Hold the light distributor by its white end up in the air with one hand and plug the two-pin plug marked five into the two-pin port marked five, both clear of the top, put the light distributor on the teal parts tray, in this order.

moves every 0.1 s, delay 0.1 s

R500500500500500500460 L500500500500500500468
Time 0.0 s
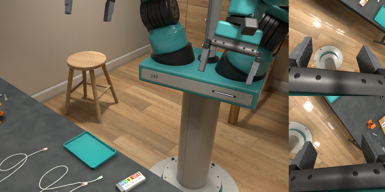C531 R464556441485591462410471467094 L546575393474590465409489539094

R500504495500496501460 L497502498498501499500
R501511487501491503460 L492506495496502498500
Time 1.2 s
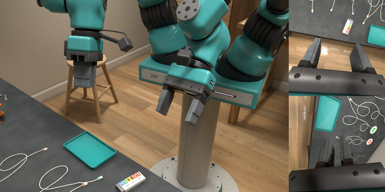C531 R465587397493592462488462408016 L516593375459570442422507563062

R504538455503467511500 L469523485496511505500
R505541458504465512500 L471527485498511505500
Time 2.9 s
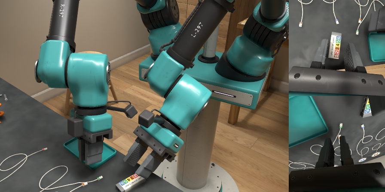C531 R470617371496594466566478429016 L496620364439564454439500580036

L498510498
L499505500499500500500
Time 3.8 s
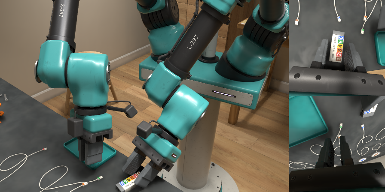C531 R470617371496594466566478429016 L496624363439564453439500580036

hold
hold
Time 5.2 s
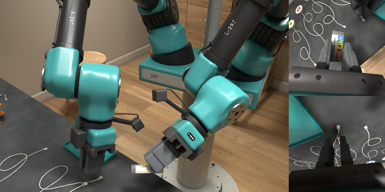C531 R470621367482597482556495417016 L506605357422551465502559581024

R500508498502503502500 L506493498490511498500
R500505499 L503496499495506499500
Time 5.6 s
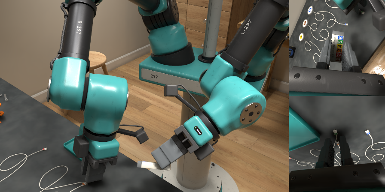C531 R471624366478597486552500415016 L508603356419550470515568572024

hold
hold
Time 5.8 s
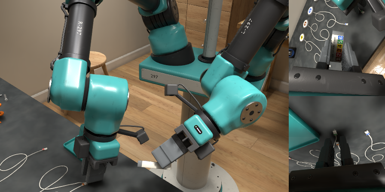C531 R471624366478597486553500415016 L508603356419550470516568571024

R500501500
R499502499501501500500
R499503499
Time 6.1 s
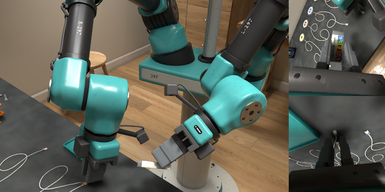C531 R471624366478597486553499415016 L508603356419550470516568571024

R500504499
R500503500
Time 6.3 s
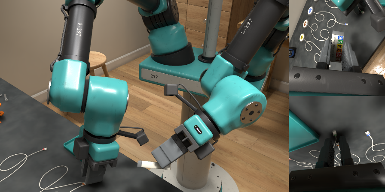C531 R470625365478597487552500414016 L508603356419550470516568571024

R500503500
R500503500
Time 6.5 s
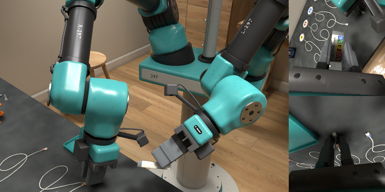C531 R470625365478597487552500414016 L508603356419550470516568571024

R500504500
R500504500
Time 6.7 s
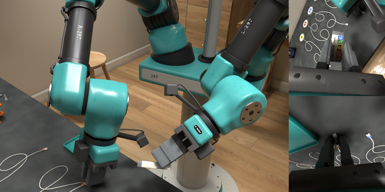C531 R470626365478597487552500414016 L508603356419550470516568571024

R500504500
R500504500
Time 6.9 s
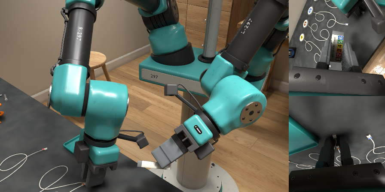C531 R470627365478597487552500414016 L508603356419550470516568571024

R500500500
hold
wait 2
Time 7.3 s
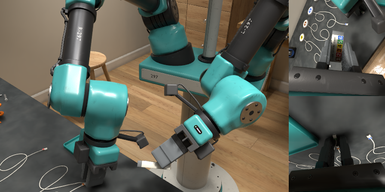C531 R470627365478597487552500414016 L508603356419550470516568571024

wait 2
R500500500500500500484
R500500499499500500500
hold
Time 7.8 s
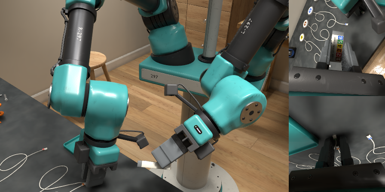C531 R470627365478597487552500414016 L508603356419550470516568571024

R500500500
hold
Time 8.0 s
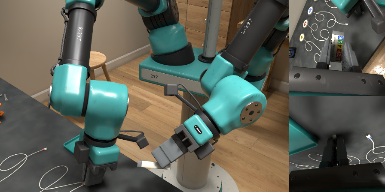C531 R470627365478597486552500414005 L508603356419550470516568571024

hold
R498491501499500501500 L497499501496504501500
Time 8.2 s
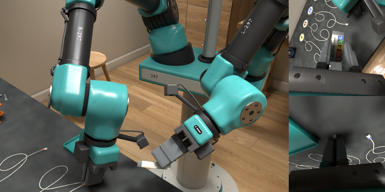C531 R470627365478597486552500414005 L508603356419550470516568571024

R495482501496500501500 L494497502491509502500
R494479499489501501500 L492496503486514503500
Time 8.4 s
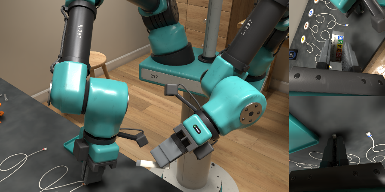C531 R469623365477596483552498414005 L507602357417547472519573566024

R494482498482502502500 L489495504483518503500
R494481497477503500500 L488494505479522504500
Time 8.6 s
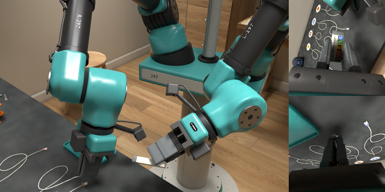C531 R468619365475592471551487415005 L505601358412542478526581553024

R494481496475502497500 L488493505477524505500
R494483496474500494500 L488493505476526505500
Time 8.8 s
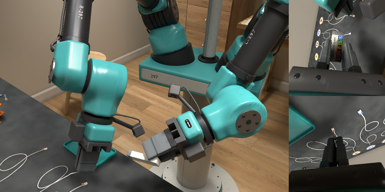C531 R467615364476586455549470418005 L502599359408536487531590532024

R495485496476498490500 L489493504476525505500
R496488496479497487500 L490493505477524505500
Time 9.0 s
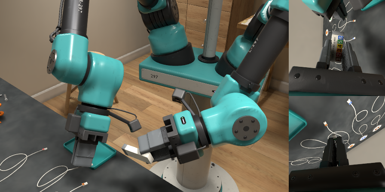C531 R466612363480580443548457423005 L500598359406533496532593516024

R496489496480496486500 L490494505477524505500
R498492496482495484500 L490495505478524504500
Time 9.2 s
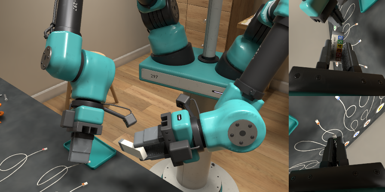C531 R465610363489571431544441433005 L498597361405530508529595493024

R499492497484493481500 L489494505477524504500
R500494498487490479500 L489495505476525505500
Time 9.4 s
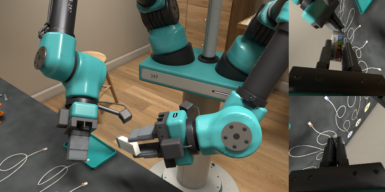C531 R465608362501562421538427443005 L496596362406529520523593472024

R502494498489488478500 L488495506476525505500
R503496499493487478500 L487496507477525505500
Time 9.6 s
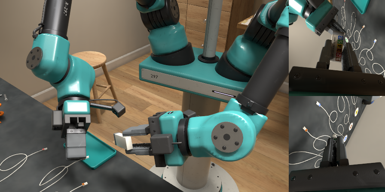C531 R465606361521551416527415455005 L492595363411531534510585448024

R503496500495485479500 L486496508476525505500
R504496501499483480500 L486498508476525504500
